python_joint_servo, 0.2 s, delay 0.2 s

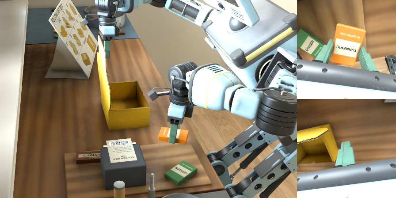R joints 149 38 -106 83 -66 85 -139, 593 -220 158, 4 15 -99, 3 -99 -14, 0. L joints 147 61 -106 125 99 -84 38, 441 264 83, 8 -3 -100, -42 -91 -1, 57. Torso joints 296. Base. Camera 768 1348 823, -19 -86 -48, -98 20 2
right.servo_j([2.604, 0.669, -1.852, 1.446, -1.155, 1.482, -2.430])
right.gripper.move(0.000)
left.servo_j([2.574, 1.065, -1.845, 2.188, 1.722, -1.467, 0.661])
left.gripper.move(0.057)
torso.move(0.296)
base.move(0.000, 0.000, 0.000)

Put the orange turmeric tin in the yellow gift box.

right.servo_j([2.601, 0.669, -1.853, 1.446, -1.156, 1.480, -2.430])
left.servo_j([2.619, 0.888, -1.797, 2.086, 1.822, -1.492, 0.804])
left.gripper.move(0.051)
torso.move(0.297)
